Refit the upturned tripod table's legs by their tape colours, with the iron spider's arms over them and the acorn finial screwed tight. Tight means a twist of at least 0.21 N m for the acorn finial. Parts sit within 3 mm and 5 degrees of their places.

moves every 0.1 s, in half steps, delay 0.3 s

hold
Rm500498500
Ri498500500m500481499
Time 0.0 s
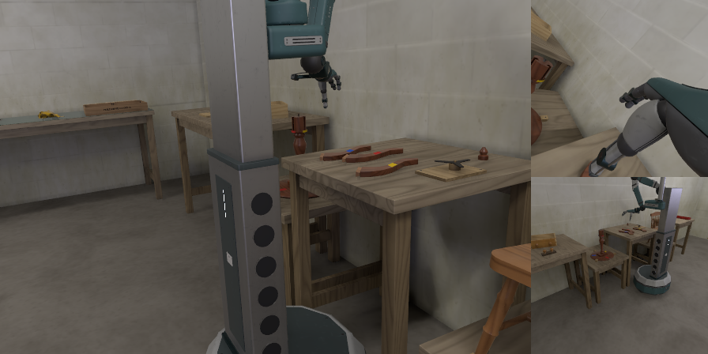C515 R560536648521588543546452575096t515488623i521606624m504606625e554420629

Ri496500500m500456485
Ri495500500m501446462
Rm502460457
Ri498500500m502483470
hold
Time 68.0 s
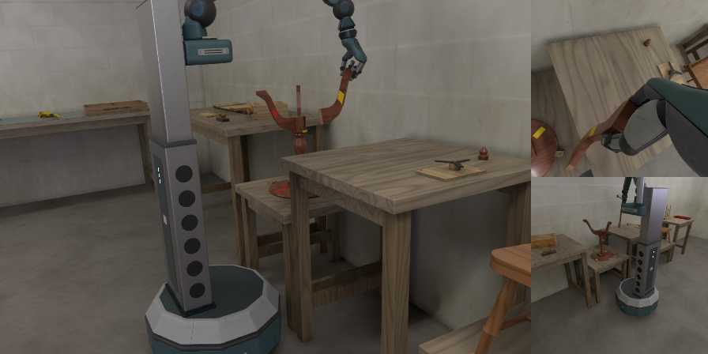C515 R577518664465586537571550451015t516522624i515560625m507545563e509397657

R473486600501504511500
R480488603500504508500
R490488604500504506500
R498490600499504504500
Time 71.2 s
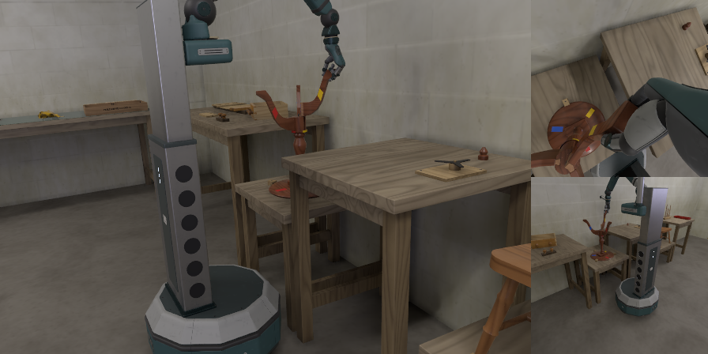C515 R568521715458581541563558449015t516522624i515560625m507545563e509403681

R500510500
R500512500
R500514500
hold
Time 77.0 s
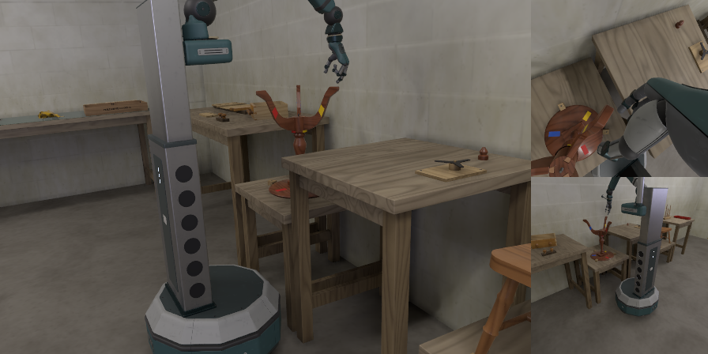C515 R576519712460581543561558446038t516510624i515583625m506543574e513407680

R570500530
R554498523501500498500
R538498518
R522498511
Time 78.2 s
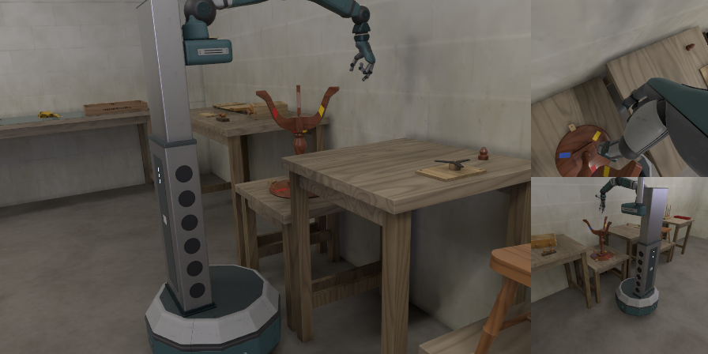C515 R602520723460581543561558446038t516510624i515583625m506543574e523434684

R500552500e502548501
R500546500e500544500
R500542500e500542500
R500540500e500542500
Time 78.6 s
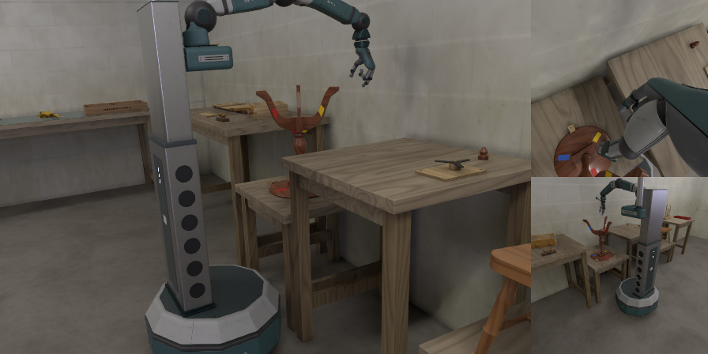C515 R602529723460581543561558446038t516510624i515583625m506543574e523443684

R500540500e500542500
R500544500e500544500
R501546498e500544500
R501540498e500540500
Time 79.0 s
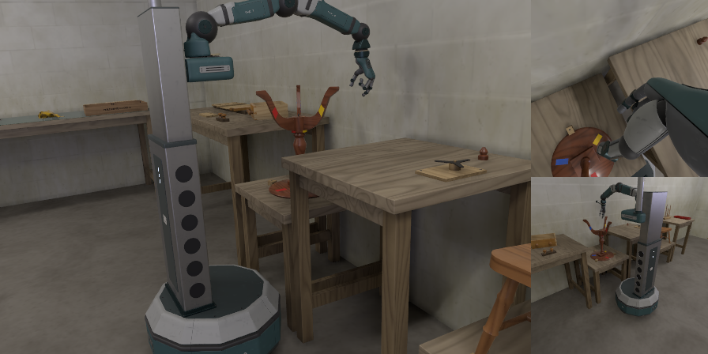C515 R602538723460581543561558446038t516510624i515583625m506543574e523452684

R500536500e500538500
R500540500e500540500
R500540500e500540500
R500538500e500538500
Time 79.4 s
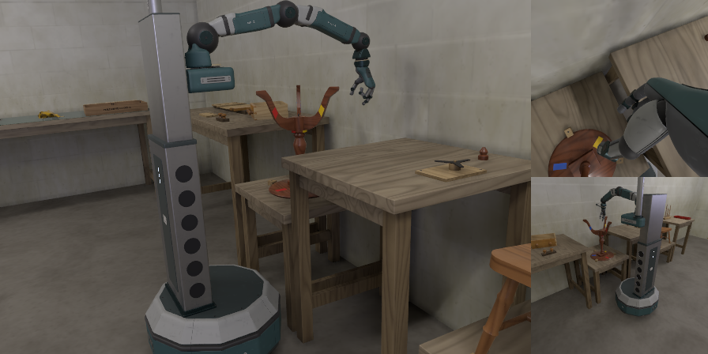C515 R602547723460581543561558446038t516510624i515583625m506543574e523461684

R500538500e500538500
R500534500e500536500
R500526500e498532499
R500514500e498520499
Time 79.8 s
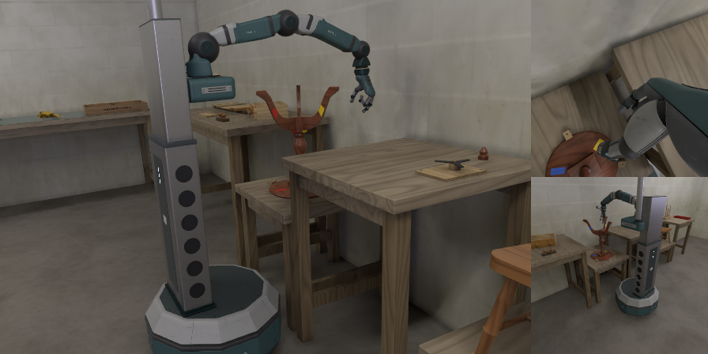C515 R602556723460581543561558446038t516510624i515583625m506543574e523470684

hold
hold
hold
hold
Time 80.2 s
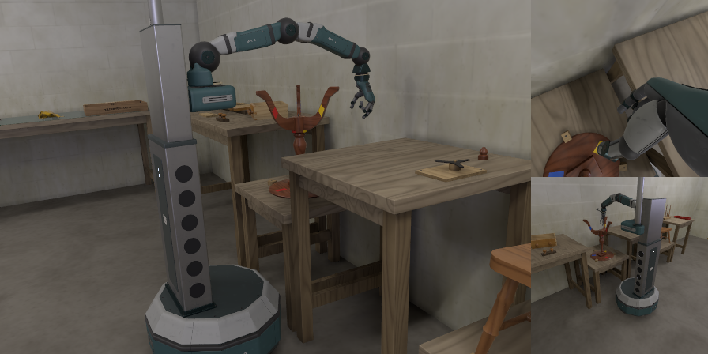C515 R602560723460581543561558446038t516510624i515583625m506543574e523474684

hold
B498500496
B492500485
B484500469
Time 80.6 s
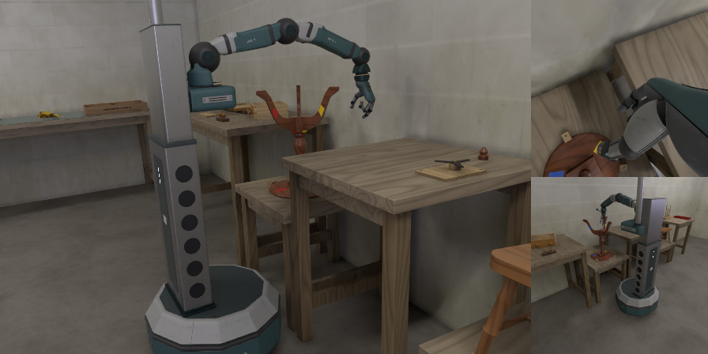C515 R602560723460581543561558446038t516510624i515583625m506543574e523474684

R497498495 B477501454
R500498494 B471502442
B466502434
B463502430
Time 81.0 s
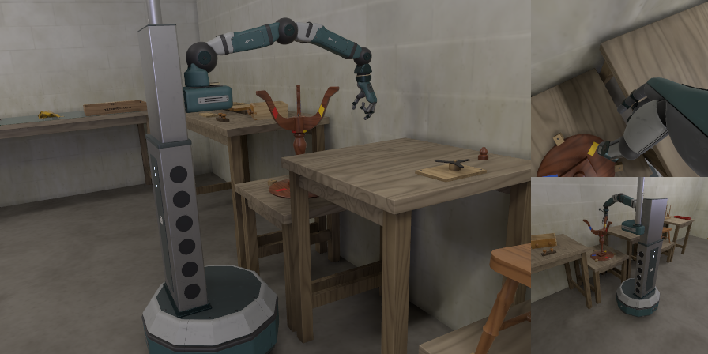C515 R602560707464581546557558442038t516510624i515583625m506543574e520474674

R498498499 B462503427
B463503428
B466502433
B469502442
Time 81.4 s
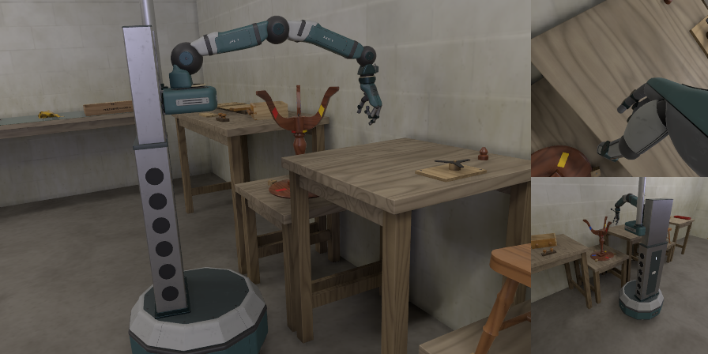C515 R596560665474581552543558431038t516510624i515583625m506543574e510474650

B475501452
R499502502 B481501465
B489501479
R503502505 B498500489
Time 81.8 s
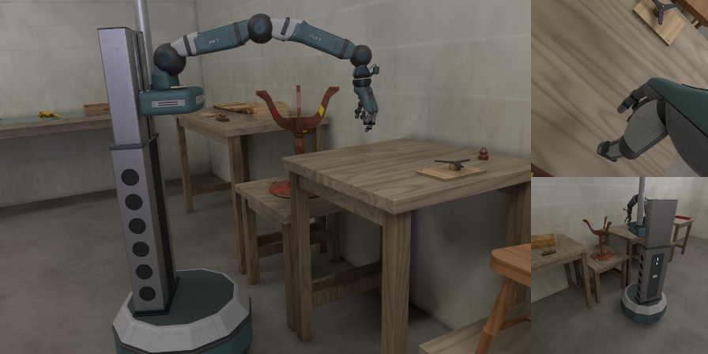C515 R584560630484581556530558425038t516510624i515583625m506543574e496474631

B509500488
B521500474
R503502497 B532499456
R502502494 B541498441
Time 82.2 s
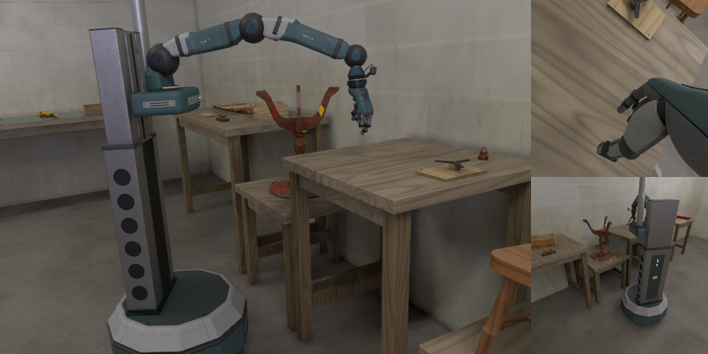C515 R582560623487581557527558423038t516510624i515583625m506543574e494474627

B548497432
R501502496 B552497429
R501502498 B553497428
B551497430
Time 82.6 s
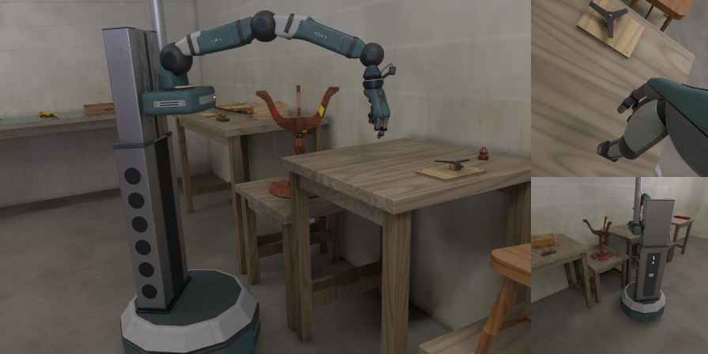C515 R593560592495581558515558420038t516510624i515583625m506543574e507474610

B546497436
B539498446
B529498460
R499498504 B518499476
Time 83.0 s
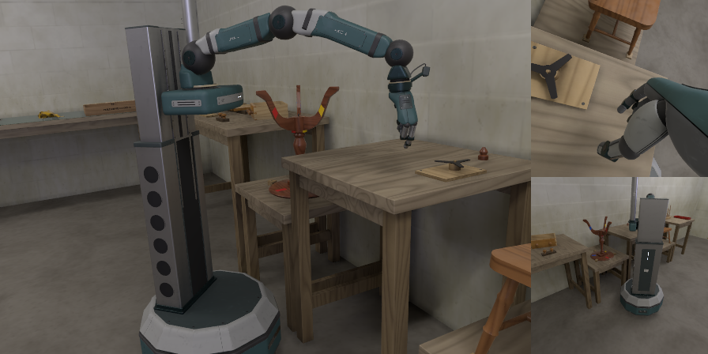C515 R600561549507581558498558419038t516510624i515583625m506543574e520474585

B506499492
R500496506
hold
hold
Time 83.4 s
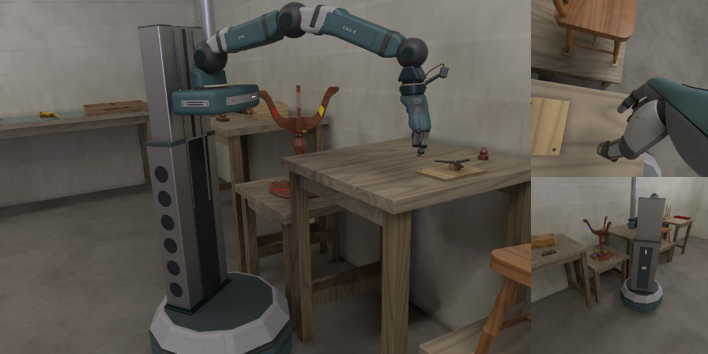C515 R601561532512581557491558419038t516510624i515583625m506543574e523474574

hold
hold
hold
hold
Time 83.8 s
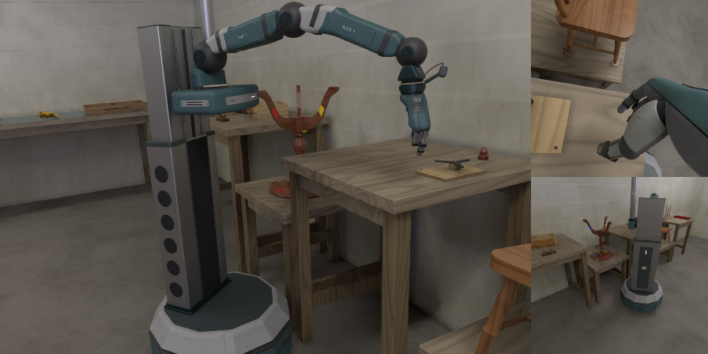C515 R601560533512581557492558419038t516510624i515583625m506543574e523474575

R511504506497490497500
R525506514494476492500
R536508524489464488500
R545510531486456485500
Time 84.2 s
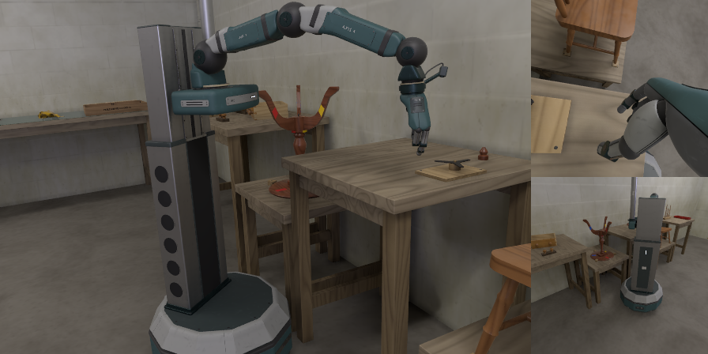C515 R601561534511581557494558418038t516510624i515583625m506543574e523474575

R548512534484454484500
R548512534483454486500
R548512534481454486500
R549512538480452485500
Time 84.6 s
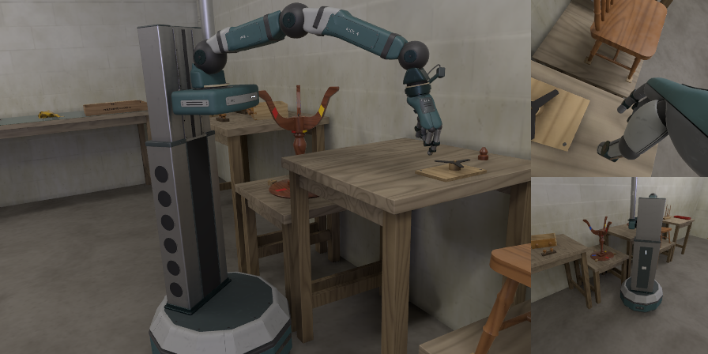C515 R610563540502586551525549416038t516510624i515583625m506543574e526475579

R546512540479454487500
R546512542479454487500
R546512542477454486500
R545514544477456486500
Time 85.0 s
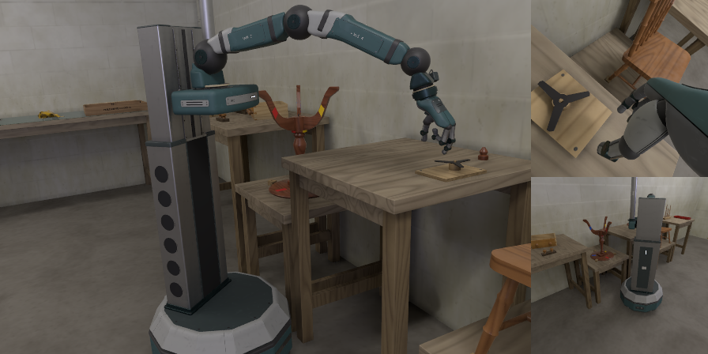C515 R620566547495593537557533425038t516510624i515583625m506543574e529476584

R544514545474456488500
R542512547474458488500
R537510543476462488500
R530508537480468491500
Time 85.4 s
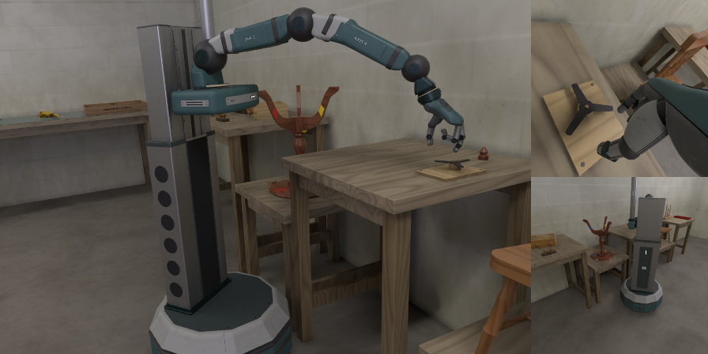C515 R629569555495598519582515444038t516510624i515583625m506543574e532477589

R523508528485476493500
R517506520489484494500
hold
R503500505498498499500
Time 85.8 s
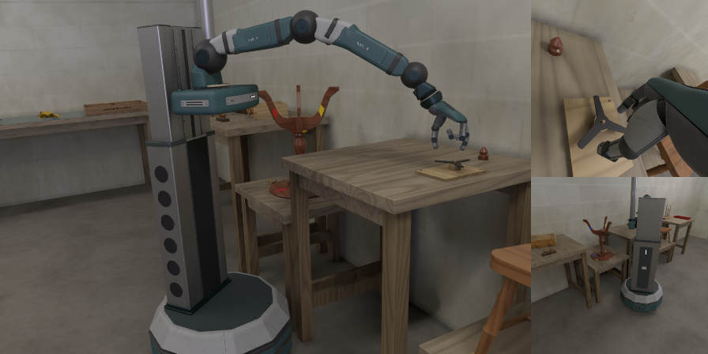C515 R636571562498600503593502464038t516510624i515583625m506543574e534478594

hold
R500500500
hold
Rt500498500i501504500m499500504
Rt499491501i503511501m499505522
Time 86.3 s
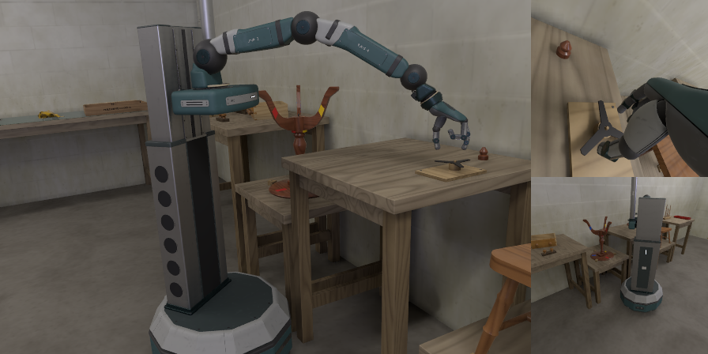C515 R637571564500600500595500468038t516510624i515583625m506543574e534479595

Rt500483500i505517500m499528543
Rt500481498i506515499m499552543
Rt500487498i506510499m499554526
Ri504506499m502537507
hold
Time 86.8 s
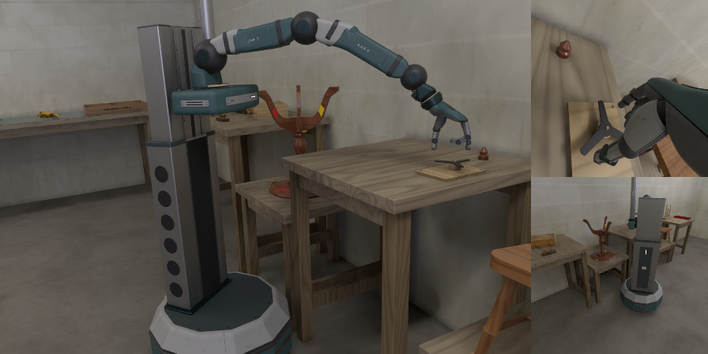C515 R637571563500600500595500468075t515495624i520600626m504569618e534479595

hold
hold
R497508497t500504501i500495501m500495500
R492518491
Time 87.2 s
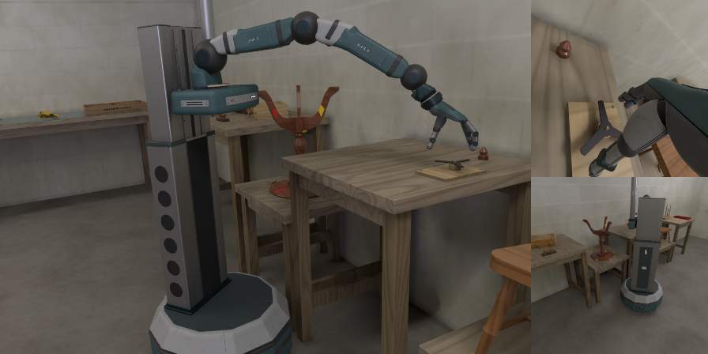C515 R637571563500600500595500468096t515488623i524606624m506606625e534479595

R490530486501502498500t500507501i500494500m500495500
R490538484501504498500t500503501i500499500m501500500
R491542489t500508502i500497501m500497501
R493542496t500502500i500499500m500497500
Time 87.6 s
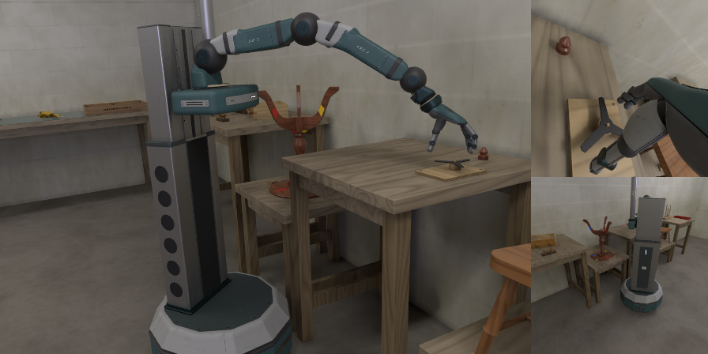C515 R636575562500600500594500467092t515493624i524600625m506601625e534480594

R494524505t500507501i500495501m500496500
R494508511500498500500t500513501i499493501m500494500
R491498514t501520501i499489501m500491500
R488500513t500493499i500503499m500502500
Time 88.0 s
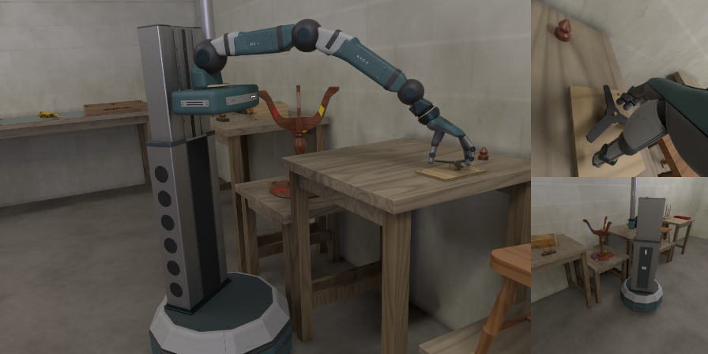C515 R634583561500600500594500466083t515499625i524597626m506598626e535485593

R489500507t500486498i501505499
R494500506t500483497i501504499m500505499
Rt500494498
Rt500499500
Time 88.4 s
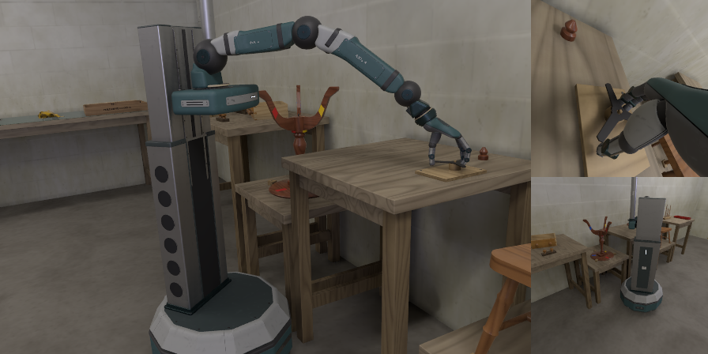C515 R633583563500600500594500466081t515501626i524598625m506597626e534482594

Rt500501500i500499500
Rt500506500i500498500
Rt500505500
R502500501t500505500m500499501
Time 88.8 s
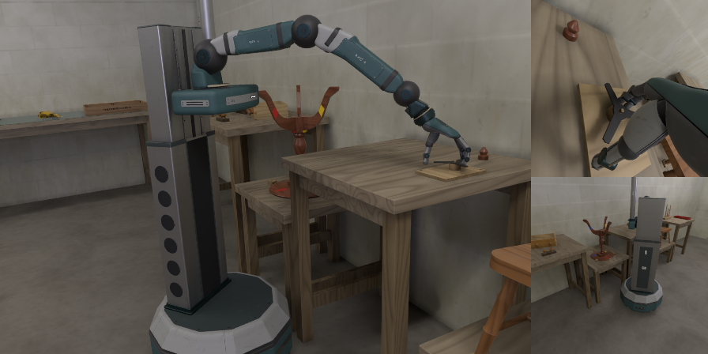C515 R632583563500600500594500466089t515495624i524600625m506599625e534481594

Rt500505500i500499501
R502500501t500505500
Rt500505500
R502500501t500505500
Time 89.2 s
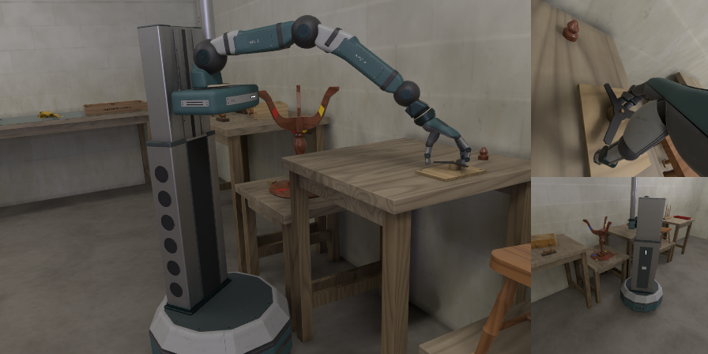C515 R633583563500600500594500466082t515502624i524599625m506599625e534482594

R503498499t500505500
Rt500504500m500501500
Rt500504500i500501500
R500500500t500501500i500499500m500499500
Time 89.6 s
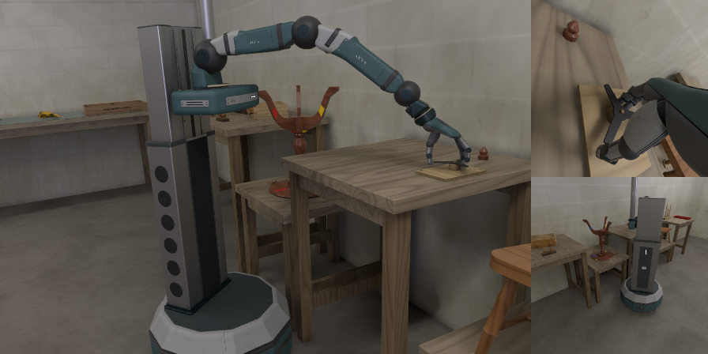C515 R633583563500600500594500467075t515508624i524598626m506599626e535482594

Rt500505500i500497501m500497500
Rt500507500i500496501m500496500
hold
Rt500507500m500497500
Ri500497500
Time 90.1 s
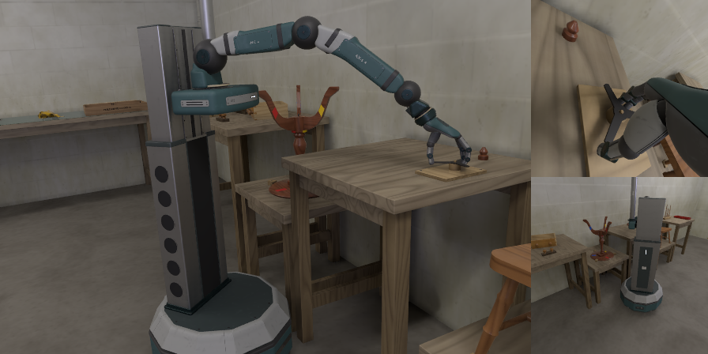C515 R633583563500600500594500466073t515510624i524598626m506598626e535482594

hold
Rm500496500
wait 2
R500494500
R500488500
R500482500
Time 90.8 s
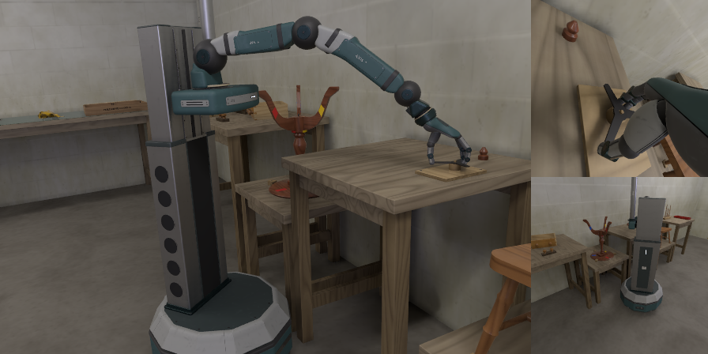C515 R633583563500600500594500466072t515510625i524597626m507597625e535482594

R500480500
R500476500
R500476500
R500480500
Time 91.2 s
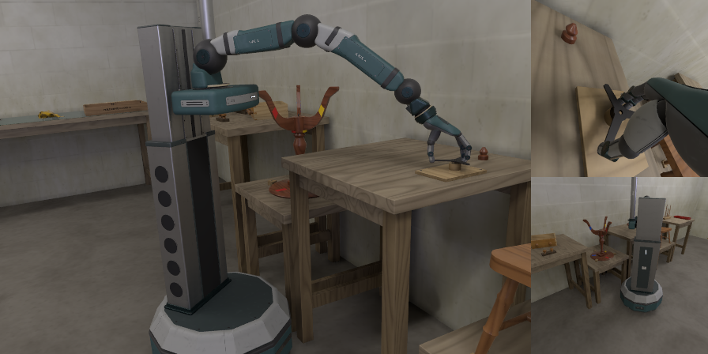C515 R633580563500600500594500466072t515510625i524597626m507597625e534480594

R500486500
R500492500
hold
hold
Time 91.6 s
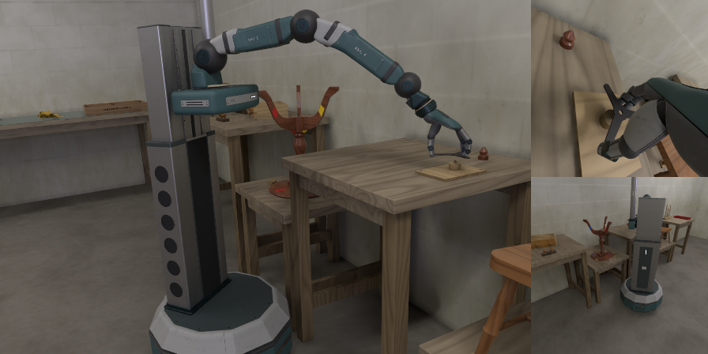C515 R633576563500600500594500466072t515510625i524597626m507597625e534477594

R490484518500498500500
R477468539500494500500t501507499i500497500m499496500
R464450560498492499500
R456442572500490500500
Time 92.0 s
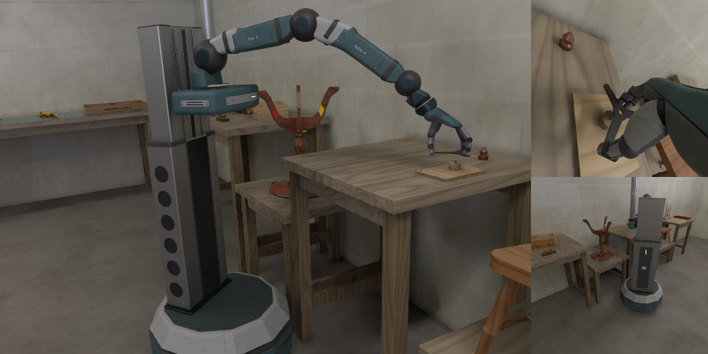C515 R633575563500600500594500467072t515510625i524597626m507597625e533475595

R451436577500490500500
R448434578500490500500
R446434577502490501500
R445436575501490503500
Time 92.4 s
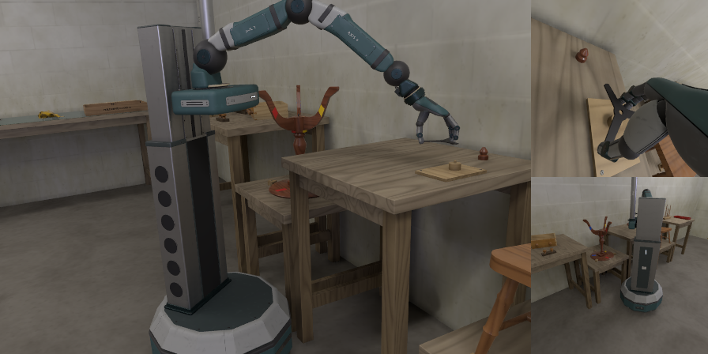C515 R625564576501600500596499473071t516510624i524597625m506597625e528456601

R444438577501490503500
R445440581501488503500
R449448589500486500500
R455460597500484500500
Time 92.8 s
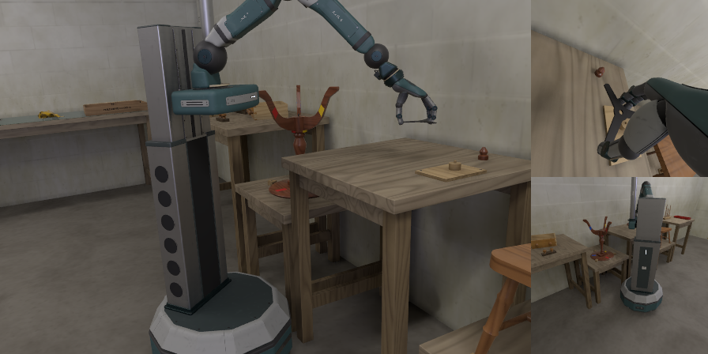C515 R614551592501600500598499480071t516510624i524597625m506597625e518438609

R461474603501482503500
R466486609501480503500
R467494611500478500500
R465498611500478500500
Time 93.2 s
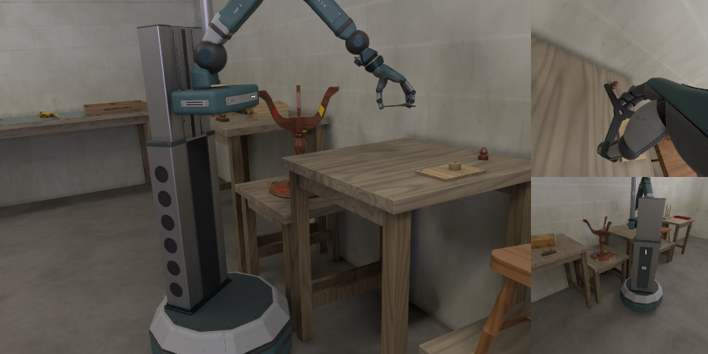C515 R603541611502600500600498490071t516510624i524597625m506597625e508428617

R463498610502478501500
R458500608502478501500
R451500608500478500500
R446500605500478500500
